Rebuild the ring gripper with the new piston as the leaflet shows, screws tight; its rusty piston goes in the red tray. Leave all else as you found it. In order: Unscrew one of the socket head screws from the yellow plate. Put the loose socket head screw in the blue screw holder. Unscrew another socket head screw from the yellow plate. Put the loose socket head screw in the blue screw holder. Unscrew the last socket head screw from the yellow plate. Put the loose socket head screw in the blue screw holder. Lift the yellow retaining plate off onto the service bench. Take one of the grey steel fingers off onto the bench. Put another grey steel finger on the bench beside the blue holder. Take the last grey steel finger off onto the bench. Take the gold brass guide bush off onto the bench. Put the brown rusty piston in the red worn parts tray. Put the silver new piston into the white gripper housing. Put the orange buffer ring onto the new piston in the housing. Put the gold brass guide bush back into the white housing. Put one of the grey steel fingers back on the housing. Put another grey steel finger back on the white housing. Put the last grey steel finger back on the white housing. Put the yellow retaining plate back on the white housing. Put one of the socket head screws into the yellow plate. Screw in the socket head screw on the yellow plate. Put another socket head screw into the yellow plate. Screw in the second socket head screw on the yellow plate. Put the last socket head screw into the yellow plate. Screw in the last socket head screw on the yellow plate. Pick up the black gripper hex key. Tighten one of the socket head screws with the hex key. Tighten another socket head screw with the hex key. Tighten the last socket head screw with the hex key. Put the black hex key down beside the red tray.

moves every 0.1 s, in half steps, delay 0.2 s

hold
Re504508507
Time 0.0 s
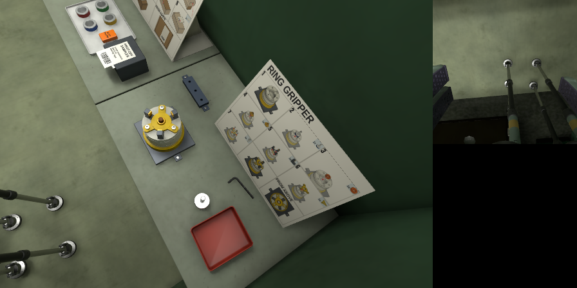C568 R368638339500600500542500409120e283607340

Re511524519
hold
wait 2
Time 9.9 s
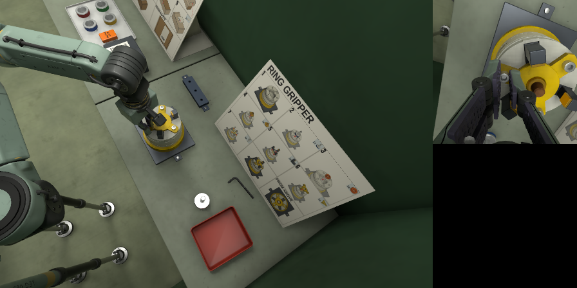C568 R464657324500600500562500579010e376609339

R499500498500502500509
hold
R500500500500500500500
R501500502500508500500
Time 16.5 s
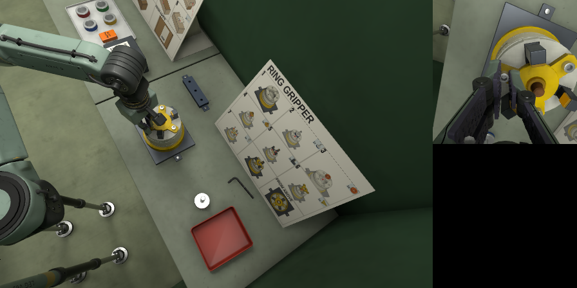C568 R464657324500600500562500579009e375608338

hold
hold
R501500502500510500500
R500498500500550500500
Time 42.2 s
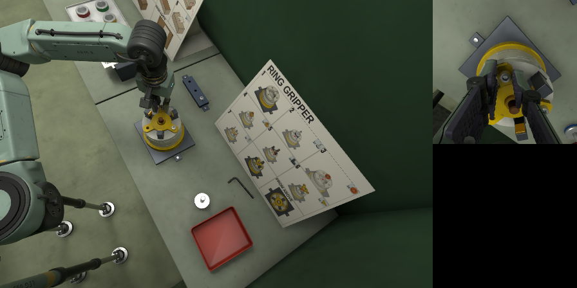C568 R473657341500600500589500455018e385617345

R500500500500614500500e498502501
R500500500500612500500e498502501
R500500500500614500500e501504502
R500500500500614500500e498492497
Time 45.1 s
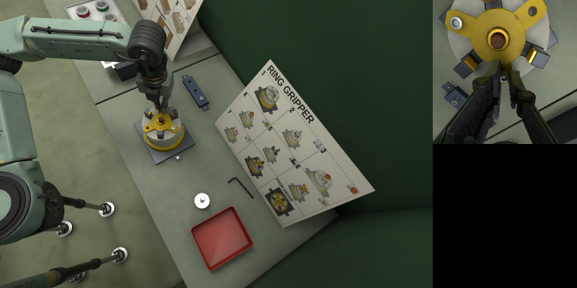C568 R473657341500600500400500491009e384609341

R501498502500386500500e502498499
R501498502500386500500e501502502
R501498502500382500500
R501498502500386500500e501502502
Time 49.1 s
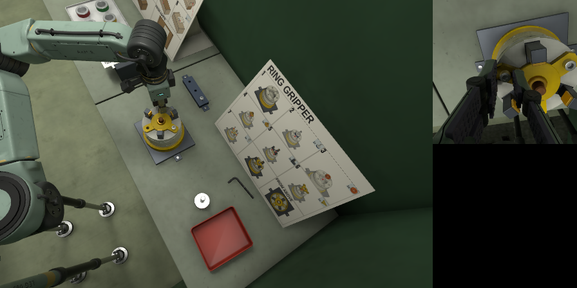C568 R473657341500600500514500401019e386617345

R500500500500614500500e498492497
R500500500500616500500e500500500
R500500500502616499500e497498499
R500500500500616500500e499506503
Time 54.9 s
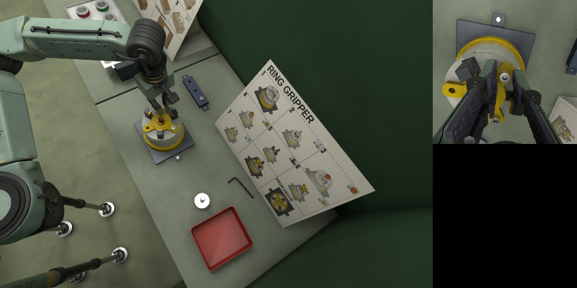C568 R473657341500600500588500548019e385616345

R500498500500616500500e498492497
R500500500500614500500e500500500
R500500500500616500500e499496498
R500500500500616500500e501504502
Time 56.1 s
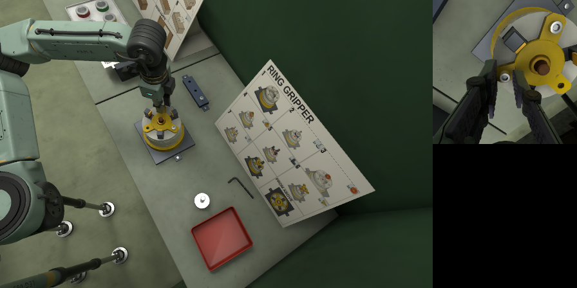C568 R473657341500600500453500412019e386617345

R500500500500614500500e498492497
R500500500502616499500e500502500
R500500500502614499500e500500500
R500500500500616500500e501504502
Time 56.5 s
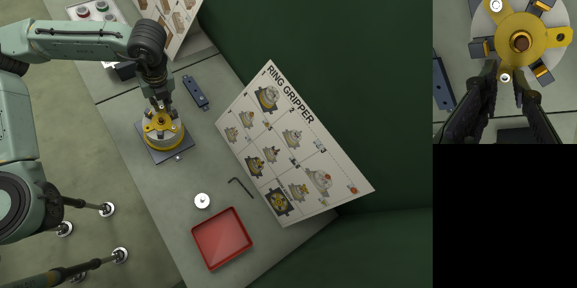C568 R473657341500600500403500478019e385617345

R500500500500604500500e499494498
R500500500500564500500
R500500500500522500500
R500500500
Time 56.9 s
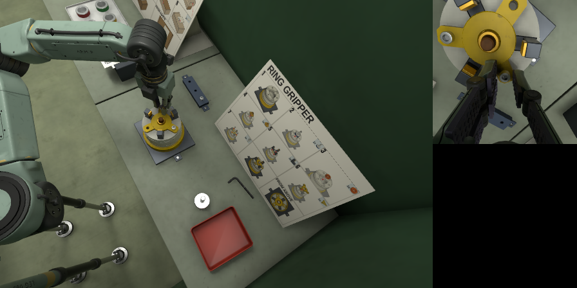C568 R473657341500600500411500546019e385616345

hold
R500500500500500500481
R500500500
hold
hold
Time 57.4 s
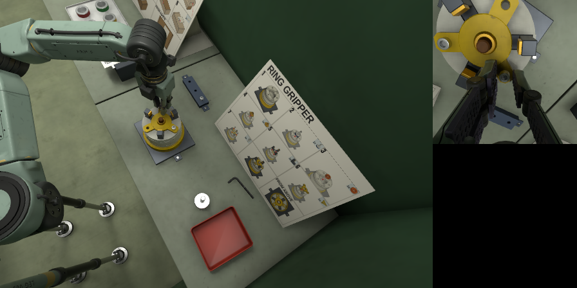C568 R473657341500600500412500547017e385617345

hold
hold
R500500500500488500500
R500498500500448500500e493472488
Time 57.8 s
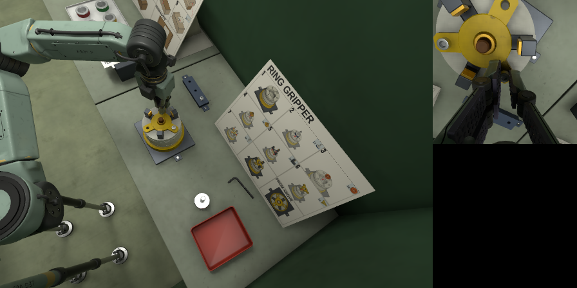C568 R473657341500600500412500547009e385617345

R502498499500408500500
R502498499500388500500e492454479
R500498500500386500500e496476489
R500498500500384500500e501488495
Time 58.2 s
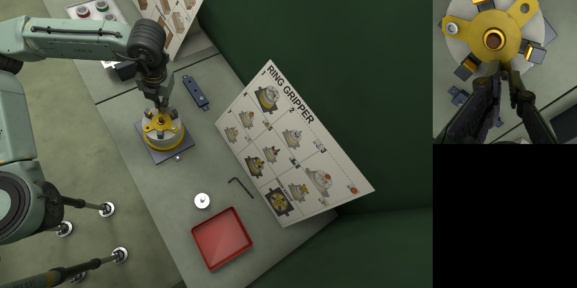C568 R473657341500600500400500502009e384610342

R501498502500388500500e502498499
R501498502500386500500e503502501
R501498502500384500500e502498499
R501498502500384500500e501502502
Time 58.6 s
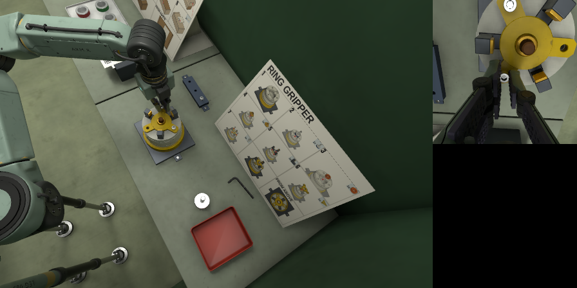C568 R473657341500600500432500426009e384609341

R501498502500382500500e502496499
R499498503500384500500e501502502
R499498503500386500500e501502502
R499498503500386500500e502498499
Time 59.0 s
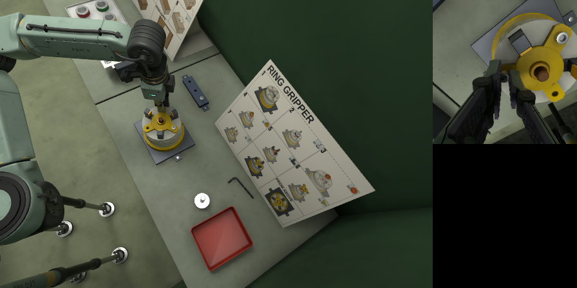C568 R473657341500600500513500401009e384609341

R499498503500384500500e501504502
R498498501500386500500
R498496501500386500500e500500500
R498496501500384500500e501502502
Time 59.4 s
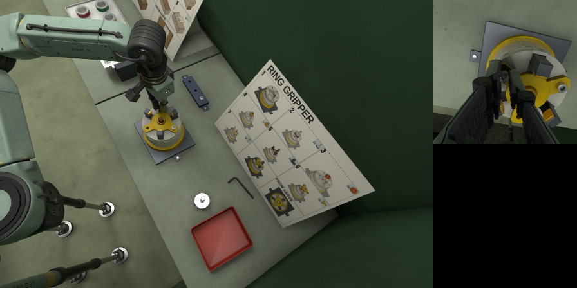C568 R474657341500600500583500444009e384608341

R498496501498386501500e501502502
R498496501500386500500e500502500
R498498501500384500500e499498498
R498500501500384500500e501504502
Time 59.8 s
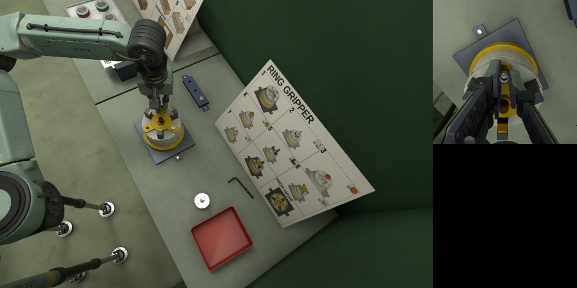C568 R474656341500600500597500526009e384609341

R500496500500398500500
R502476499500438500500e504488495
R503460505500488500500e511500503
R512470516500536500500
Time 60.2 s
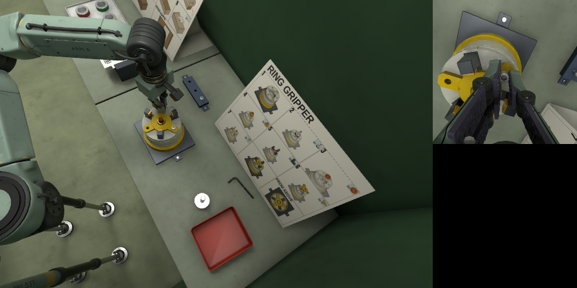C568 R473655341500600500550500587009e384608341

R522492529500572500500
R529514538500594500500
R535528544500606500500e536528518
R536534546501612502500e535516512
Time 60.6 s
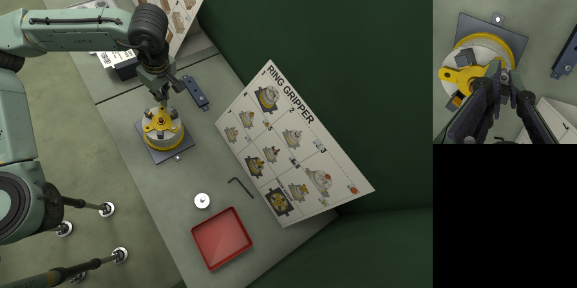C568 R477650345500600500576500565009e390615345

R535532547502610499500e534516510
R535532547502612499500e530512508
R535532547502612499500e533518509
R536532546502614499500e537528511
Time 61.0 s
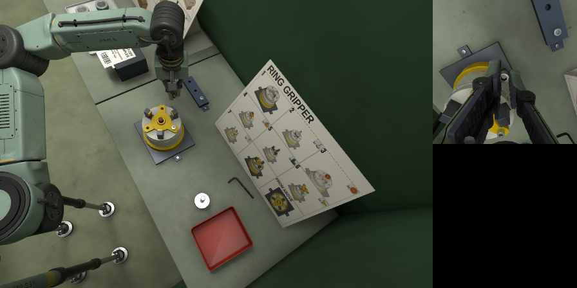C568 R484657355500600499599500489009e398618348

R536534546502614499500e538528510
R537532548502612499500e537510504
R536532546501612497500e539508503
R533532544501610497500e535520505
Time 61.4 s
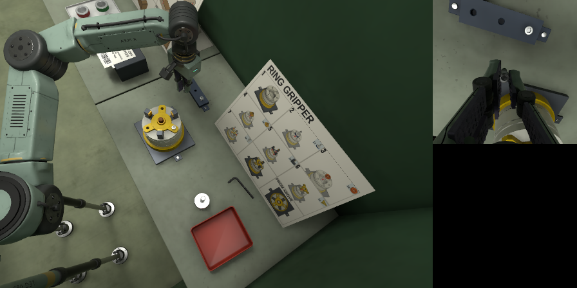C568 R492664365499600499558500419009e407623349

R527534538502596499500e531528505
R519534524503556498500e518520503
R509532511502520499500
R502518503
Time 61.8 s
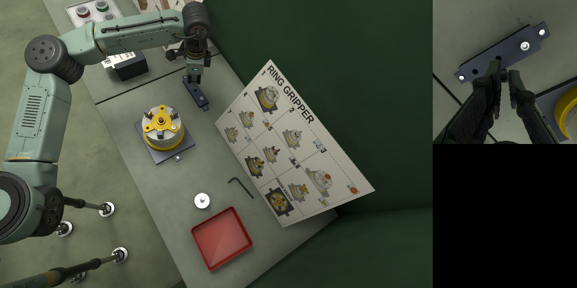C568 R499671374499600499488499401009e414628350

hold
hold
hold
hold
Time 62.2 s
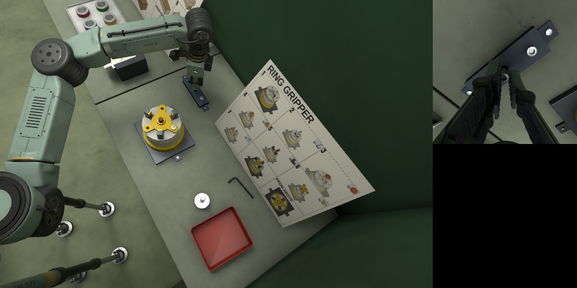C568 R499675374500600500485500401009e414629350

R497502499
R497506499
R497510499
R500512500
R500512500
R500510500
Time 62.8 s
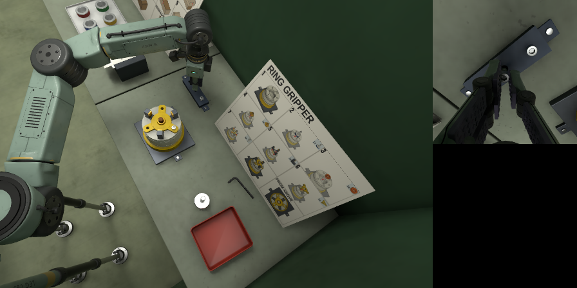C568 R499676374500600500485500401009e413630351

R500512500
R500512500
R500510500
R500506500
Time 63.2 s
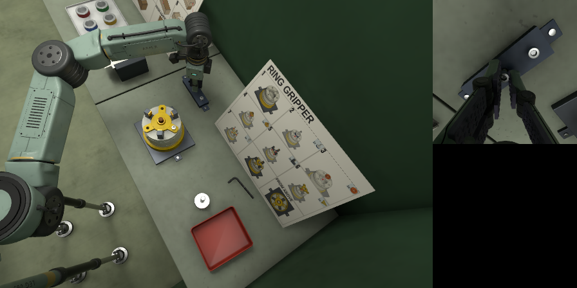C568 R499679374500600500485500401009e413631351

hold
R500504500
hold
hold
R500500500
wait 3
R500500500500500500512
hold
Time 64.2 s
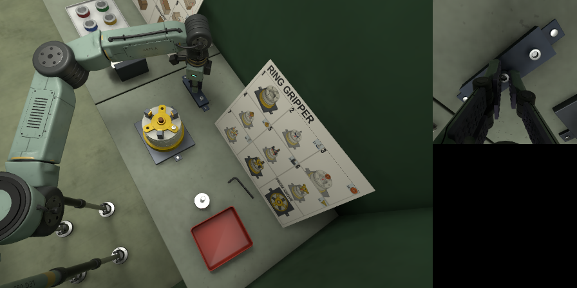C568 R499679374500600500485500401009e413631351

hold
hold
R500498500
R500478500
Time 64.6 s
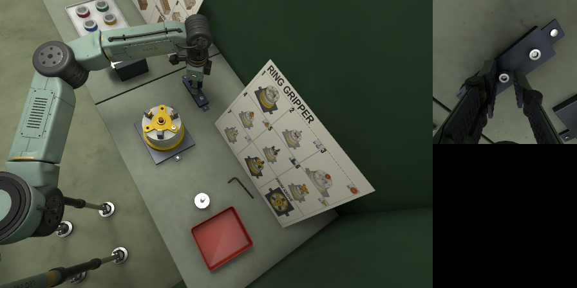C568 R499679374500600500485500401021e413631351

R500452496
R496436486502512499500
R493434476500528500500e496464493
R489444465500560500500e484466493
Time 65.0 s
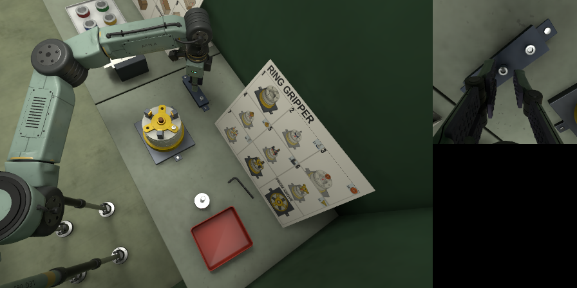C568 R499671373500600500482500402021e413628350

R486454453500592500500e479460492
R481464444500610500500e474476495
R481468439498614501500e476484495
R481474437498614501500e477476493
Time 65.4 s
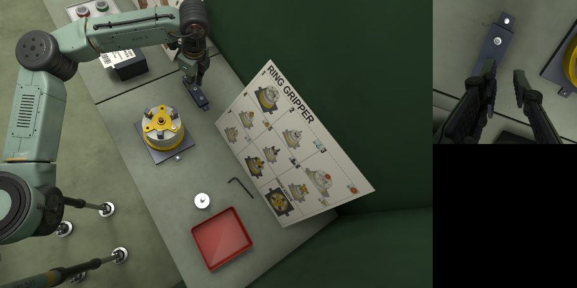C568 R496660363501600501429501430021e409621349

R480472435500614500500e480478493
R480472435500612500500e483496498
R480472435498614501500e483484494
R481474437498612501500e487484494
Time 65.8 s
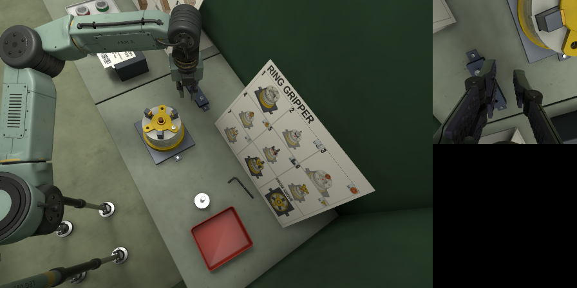C568 R491654349501600501400501507021e404617348

R480472435498612501500e490486494
R481472437498612501500e492486495
R482474438500610500500e500500500
R484486445500604500500e507522508
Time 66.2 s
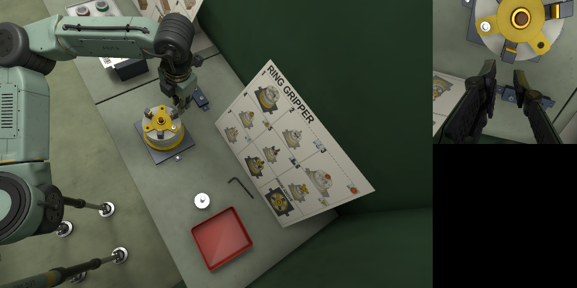C568 R487648335500600500440500580021e401614346

R485502455498596501500e499510503
R491524468498562501500e490500499
R495544480e490510503
R497550490e494520506
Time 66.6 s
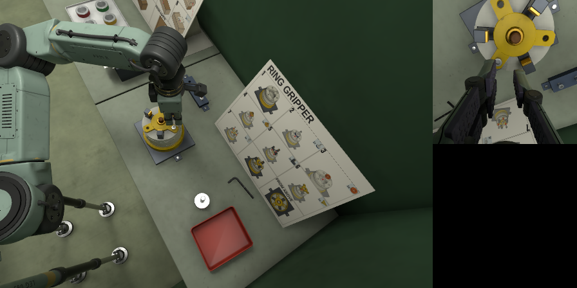C568 R484648325500600500501500600021e400615347

R499544498
R500524500500500500500
R500508500
hold
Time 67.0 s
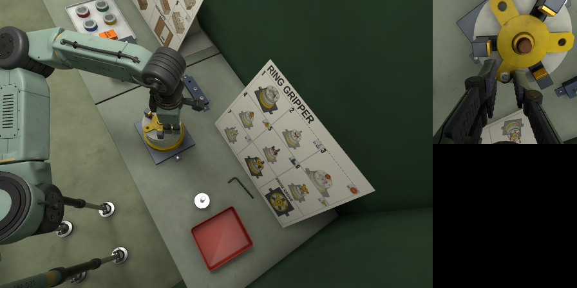C568 R483657324500600500502500600021e399619348

R500500500
R500500500500500500479
R503500501
hold
hold
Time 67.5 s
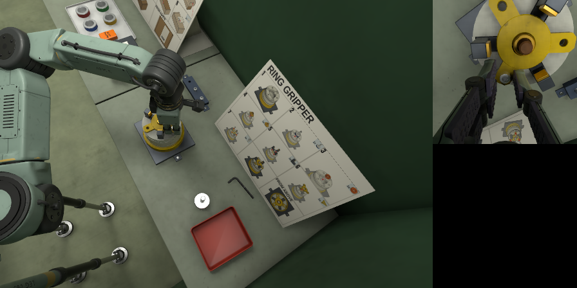C568 R483657324500600500502500600016e399619348

hold
hold
hold
hold
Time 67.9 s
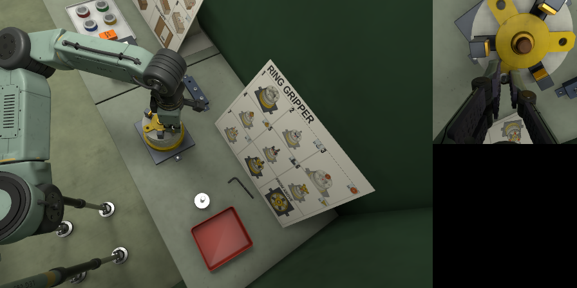C568 R484657324500600500502500600010e399619348

R499500498500496500500
R499500498498458501500e491480493
R499500498498412501500
R501500497500388500500e484452481
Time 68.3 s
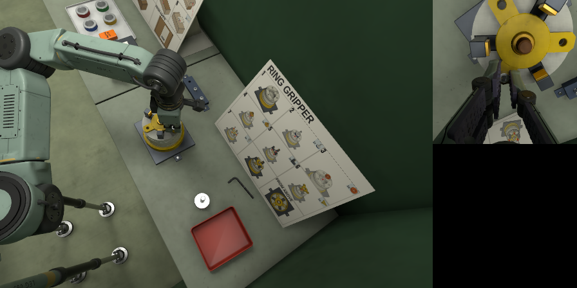C568 R483657324500600500490500599010e399618347

R501500497500386500500e485448479
R502500499500386500500e491474489
R502500499500384500500e497488495
R502500499500384500500e499496498
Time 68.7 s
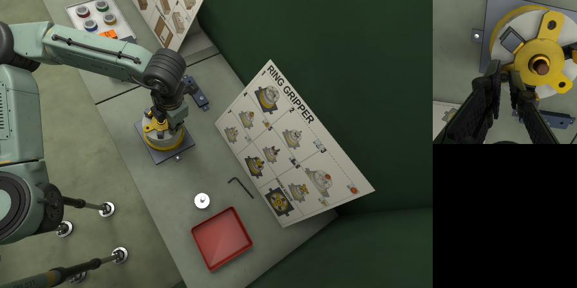C568 R483657324500600500419500558010e396609344

R502500499500384500500e503510505
R503500501500386500500
R503500501500384500500e501502502
R503500501502384499500e498502501
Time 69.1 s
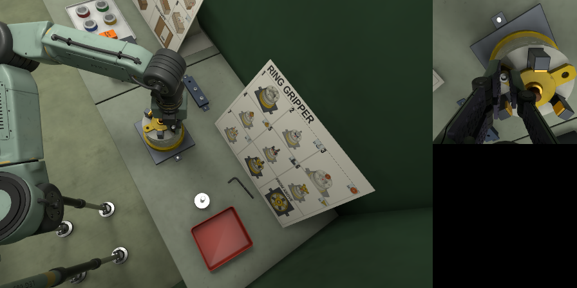C568 R483657324499600500403499477010e396609344

R503500501500384500500e500500500
R501500502500384500500e498502501
R501500502502384499500e496494498
R501500502502384499500e500500500
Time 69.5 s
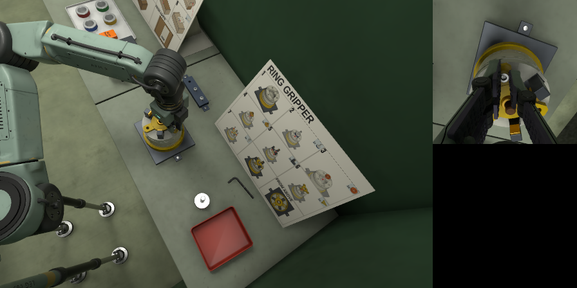C568 R483657324500600500454499411010e396609344

R501500502500382500500e501506502
R501500502500382500500e500500500
R499500503500382500500e500502500
R499500503500384500500e496494498
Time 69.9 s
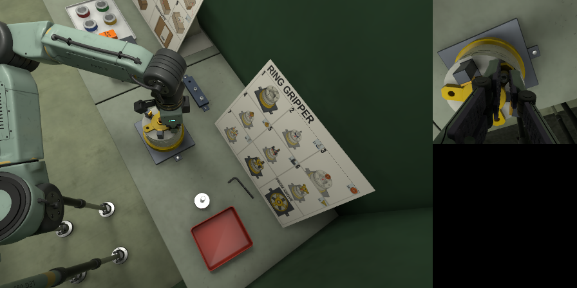C568 R484657324500600500538500407010e396609344

R499500503500386500500e500500500
R498500501500386500500e500500500
R498500501500384500500e499498498
R498500501500386500500e501506502
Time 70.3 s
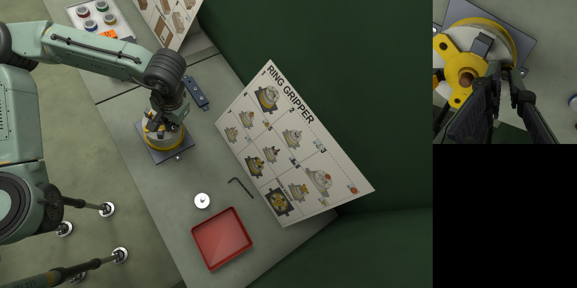C568 R484657324500600500595500469010e396609344

R498500501500386500500e500500500
R498500501498384501500e500498500
R497500499498388501500
R497500499500430500500
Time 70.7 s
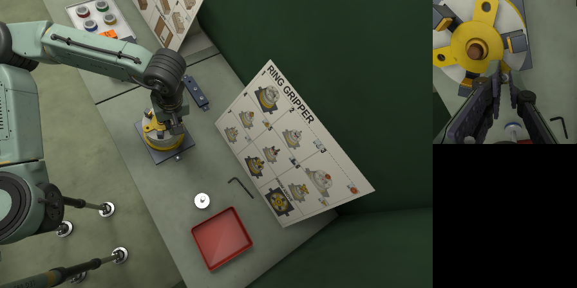C568 R484657324500600500586500552010e396609344

R499500498500472500500
hold
hold
R499500498498500501510
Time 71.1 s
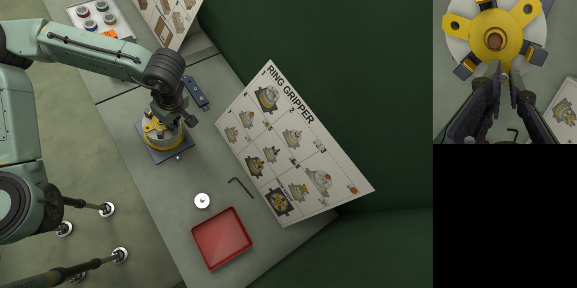C568 R484657324501600500565499576010e395606342

R499500498498500501509
hold
R500500500500502500500
R500500500500506500500
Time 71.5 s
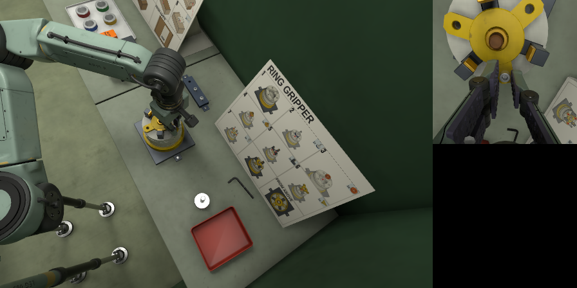C568 R484657324500600500565500576019e395606342

R500500500500544500500
R500500500500588500500
R501500502500610500500
R501500502502614499500e515544517
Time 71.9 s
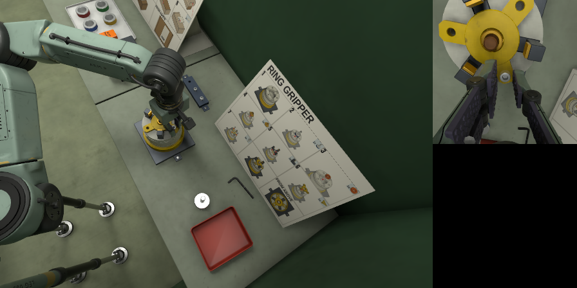C568 R483657324500600499586500551019e397611345

R500500500502614499500e507522508
R499500498501614502500e505510504
R500500500501614502500e502496499
R500500500500614500500e500500500
